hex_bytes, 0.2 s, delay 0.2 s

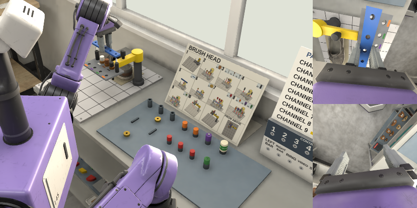R -5 667 404, 0 100 0, 3 0 100, 94. L -220 720 1338, 1 100 -1, -73 0 -68, 28. Base. Camera 1001, 0 61 79, 100 0 0

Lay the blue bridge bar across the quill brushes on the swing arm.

8008008008008008000007FE805803800800800FFF800800800
